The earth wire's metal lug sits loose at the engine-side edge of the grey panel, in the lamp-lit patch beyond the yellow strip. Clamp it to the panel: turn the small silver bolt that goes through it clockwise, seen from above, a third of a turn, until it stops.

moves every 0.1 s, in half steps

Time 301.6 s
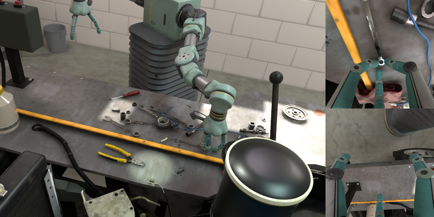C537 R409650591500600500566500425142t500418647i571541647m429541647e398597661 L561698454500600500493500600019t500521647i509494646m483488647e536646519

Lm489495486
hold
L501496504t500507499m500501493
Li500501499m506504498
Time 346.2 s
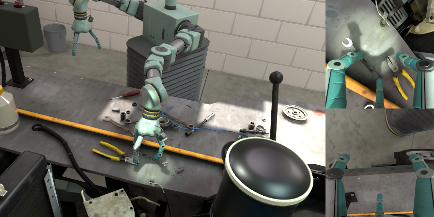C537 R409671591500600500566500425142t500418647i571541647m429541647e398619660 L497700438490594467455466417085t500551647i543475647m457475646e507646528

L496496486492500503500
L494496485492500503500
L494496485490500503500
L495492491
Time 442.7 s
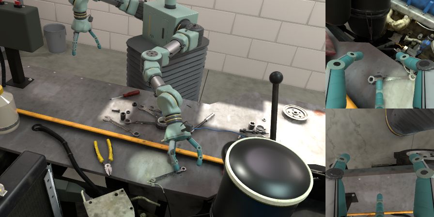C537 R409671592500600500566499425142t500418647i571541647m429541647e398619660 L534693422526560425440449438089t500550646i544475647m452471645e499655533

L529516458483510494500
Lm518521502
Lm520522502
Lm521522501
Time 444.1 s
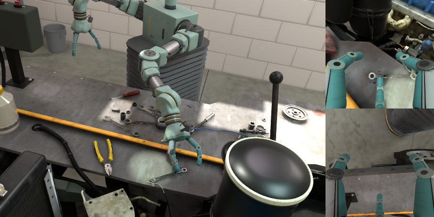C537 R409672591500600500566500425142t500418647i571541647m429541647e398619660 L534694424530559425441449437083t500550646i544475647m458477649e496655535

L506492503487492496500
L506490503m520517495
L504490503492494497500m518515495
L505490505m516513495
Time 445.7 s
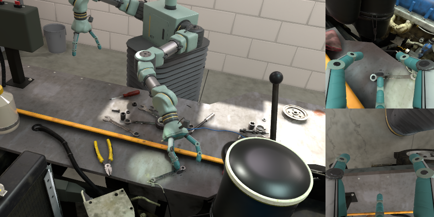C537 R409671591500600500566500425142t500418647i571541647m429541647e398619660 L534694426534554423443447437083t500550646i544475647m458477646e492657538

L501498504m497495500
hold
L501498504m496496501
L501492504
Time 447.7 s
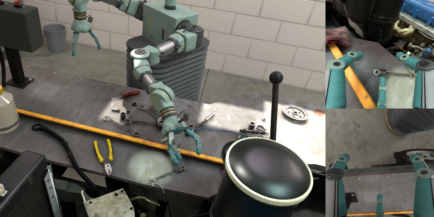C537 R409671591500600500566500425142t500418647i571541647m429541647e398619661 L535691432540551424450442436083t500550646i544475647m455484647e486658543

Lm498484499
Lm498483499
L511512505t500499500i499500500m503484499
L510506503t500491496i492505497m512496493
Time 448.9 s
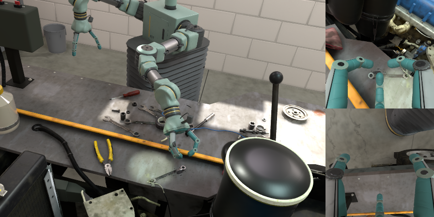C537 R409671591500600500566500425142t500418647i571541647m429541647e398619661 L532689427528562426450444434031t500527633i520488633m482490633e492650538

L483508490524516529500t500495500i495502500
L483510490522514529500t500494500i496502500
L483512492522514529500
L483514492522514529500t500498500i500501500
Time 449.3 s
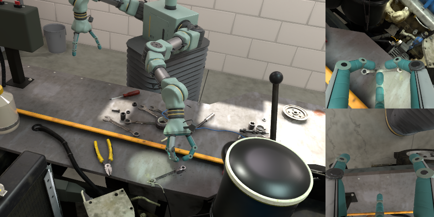C537 R409671591500600500566500425142t500418647i571541647m429541647e398619660 L529692425511574434453445431023t500521633i516490633m483490633e501643532

L485516492522514529500t500499498i496503498m504502498
L485518492522514529500t500498500i499500500m501500500
L487520494524514529500t500498499i496502498m503502498
L487520496524516529500t500499501i501499501m499499501
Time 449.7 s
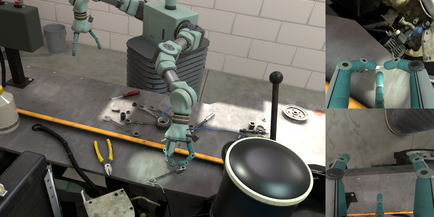C537 R409671591500600500566500425142t500418647i571541647m429541647e398619660 L526696423493583444457447427019t500519632i514492632m486492632e512641526

L490522497522514529500
L492522499520512526500i502499501m498499501
L494524501515510520500
L494522503510506513500
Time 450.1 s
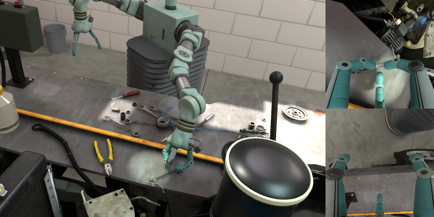C537 R409671591500600500566500425142t500418647i571541647m429541647e398619661 L524700423480586454459449424021t500519633i516491633m484491633e528644520

L497520504
L497514504
hold
hold
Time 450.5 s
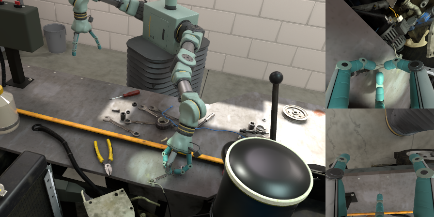C537 R409671591500600500566500425142t500418647i571541647m429541647e398619661 L523703422477587456459450424021t500519633i516491633m484491633e532647519

hold
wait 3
L499494508
hold
L499494508
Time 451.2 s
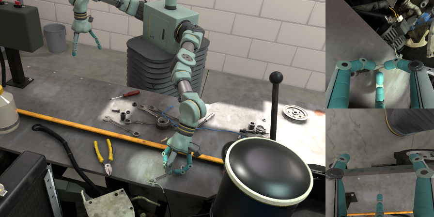C537 R409671591500600500566500425142t500418647i571541647m429541647e398619661 L523703423476587456459450424021t500519633i516491633m484491633e531647519

hold
hold
hold
L501502506
L501508506
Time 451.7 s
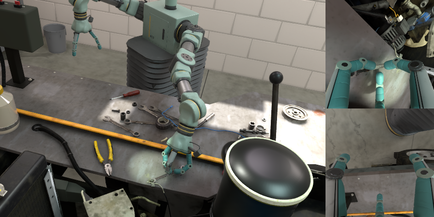C537 R409671591500600500566500425142t500418647i571541647m429541647e398619661 L523703423476587456459450424021t500519633i516491633m484491633e531647519

L501512506
L501512506
L501508506
L501504506
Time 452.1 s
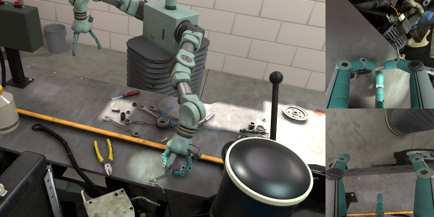C537 R409671591500600500566500425142t500418647i571541647m429541647e398619661 L523706423476586456459450424021t500519633i516491632m484491632e531649519

hold
hold
L501500506t500495500i497501501m503501501
Lt500494500i496502501m504502501
hold
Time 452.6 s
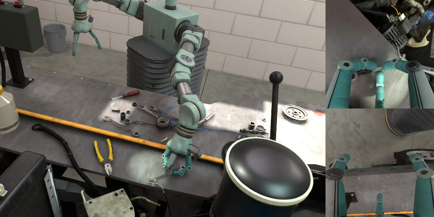C537 R409671591500600500566500425142t500418647i571541647m429541647e398619660 L523706423476587456459450424013t500514633i513493633m487493633e530649519

Lt500495500i495502500m504502500
Lt500496500i495502500m500499500
Lt500495500i495502500m500499500
Lt500495500i494502500
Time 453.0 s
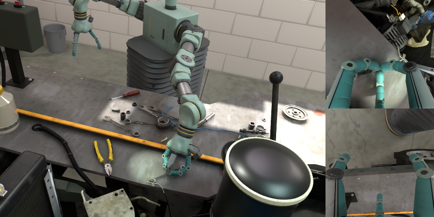C537 R409671591500600500566500425142t500418647i571541647m429541647e398619660 L523706423476587456459450424007t500509633i510496633m487493633e530649519

Lt500495500i494501500
Lt500496499i494501499
Lt500499498i496500497m504501498
Lt500499498
Lt500499498
hold
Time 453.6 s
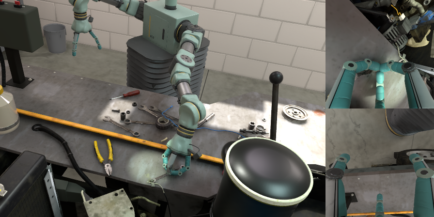C537 R409671591500600500566500425142t500418647i571541647m429541647e398619660 L523706423476587456459450424005t500507632i509497633m487493632e530649519

hold
L503496506498500502500
L503494506497500504500
L503492508495500505500
L503492508495500505500
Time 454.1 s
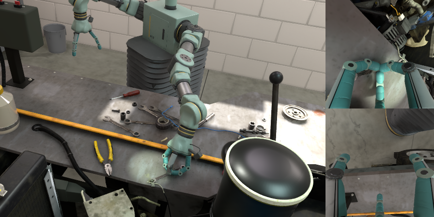C537 R409671591500600500566500425142t500418647i571541647m429541647e398619660 L523706423475586455460448424005t500507632i509497633m487493633e529648520

L501492508497500504500
hold
hold
hold
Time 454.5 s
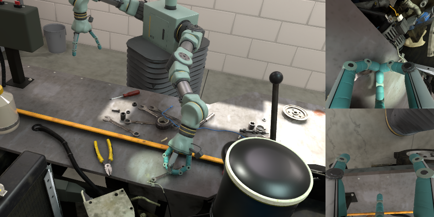C537 R409671591500600500566500425142t500418647i571541647m429541647e398619661 L523705423473584454461447425005t500507632i509497633m487492633e527646520

hold
hold
L501494504
L500494502
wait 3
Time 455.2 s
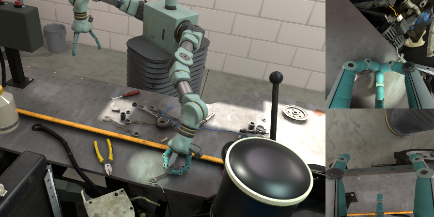C537 R409671591500600500566500425142t500418647i571541647m429541647e398619661 L523705423473584454461447425005t500507632i509497633m487492633e528647520

hold
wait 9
L499494504
L496494503500498500500
L496494503
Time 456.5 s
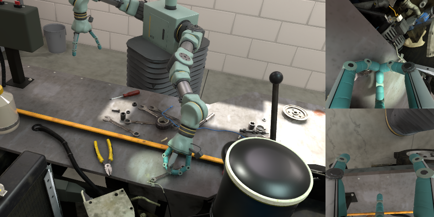C537 R409671591500600500566500425142t500418647i571541647m429541647e398619661 L523705423473585454461447425005t500507632i509497633m487492633e528647520

L496496503
L496496503498498500500
hold
hold
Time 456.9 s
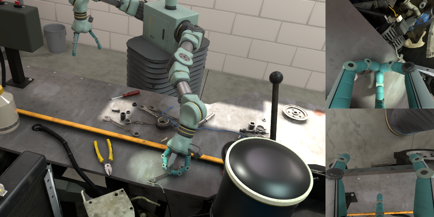C537 R409671591500600500566500425142t500418647i571541647m429541647e398619661 L523705423474584453462446425005t500507632i509497633m487492633e528647520

hold
L501496504
L501496504
hold
hold
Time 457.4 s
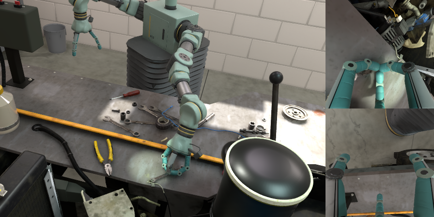C537 R409671591500600500566500425142t500418647i571541647m429541647e398619661 L522705422474584453462446425005t500506632i509497633m487492633e528647520

hold
hold
hold
hold
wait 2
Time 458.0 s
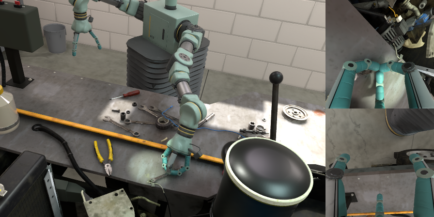C537 R409671591500600500566500425142t500418647i571541647m429541647e398619661 L522705422474584453462446425005t500506632i509497633m487492633e528647520

hold
L499496504
hold
hold
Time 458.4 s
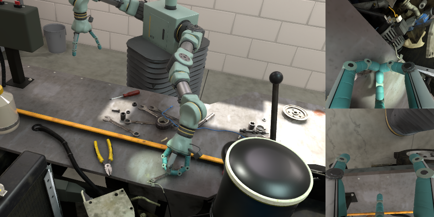C537 R409671591500600500566500425142t500418647i571541647m429541647e398619661 L522705422474584453462446425005t500506632i509497633m487492633e528647520

hold
hold
hold
hold
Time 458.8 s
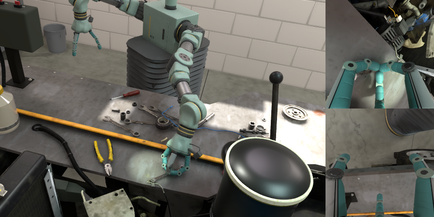C537 R409671591500600500566500425142t500418647i571541647m429541647e398619661 L522705422474584453462446425005t500506632i509497633m487492633e528647520

hold
Lm503502498
L499498504t500503500i499499499m501501499
Lt500508500i503496499m499500499
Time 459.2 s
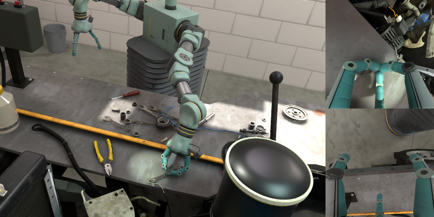C537 R409671591500600500566500425142t500418647i571541647m429541647e398619661 L522705422474584453462446425005t500507632i509497633m487492633e528647520

Lt500511501i506494500m497499500
Li506494500
Li505496500
Li503498500
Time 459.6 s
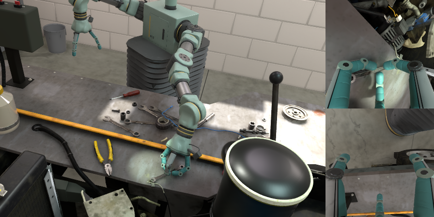C537 R409671591500600500566500425142t500418647i571541647m429541647e398619661 L522705422474584453462446425019t500518633i515492632m485491633e528648520

Li502498501
L501496504
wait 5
L499496508i501499501
L499494508
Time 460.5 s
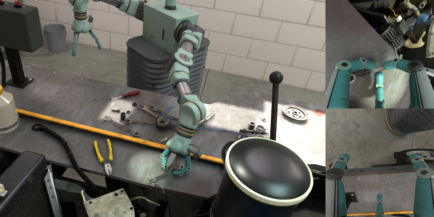C537 R409671591500600500566500425142t500418647i571541647m429541647e398619660 L522705422474584453462446425020t500518633i516491632m484491633e528648520

L497486510
L497478508
Li499500500
L499486506
